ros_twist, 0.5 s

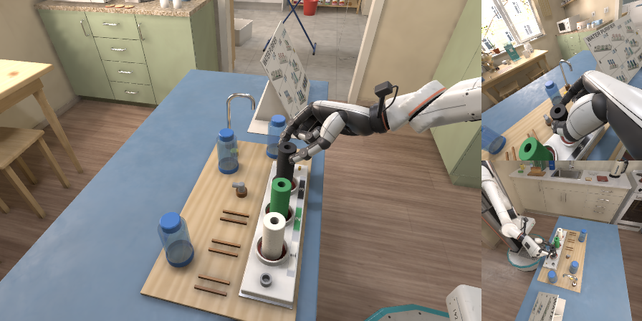R 586 -253 164, 63 46 -62, 59 -81 0, 21, tips 20 38 176, 21 97 178, 9 64 89, -14 61 80, -31 59 73. Base. Camera 543 294 606, 22 -72 -66, -96 -28 -2

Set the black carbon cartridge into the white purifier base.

twist: {linear: {x: 0.001, y: -0.002, z: -0.019}, angular: {x: 0.00, y: 0.00, z: 0.00}}
gripper: {position: 0.005}
thumb: {thumb_x: 0.000, thumb_y: 0.000, thumb_z: 0.000}
index: {index_x: 0.000, index_y: 0.000, index_z: 0.000}
middle: {middle_x: 0.000, middle_y: 0.000, middle_z: 0.000}
ring: {ring_x: 0.000, ring_y: 0.000, ring_z: 0.000}
little: {little_x: 0.000, little_y: 0.000, little_z: 0.000}
cmd_vel: {linear: {x: 0.000, y: 0.000}, angular: {z: 0.000}}
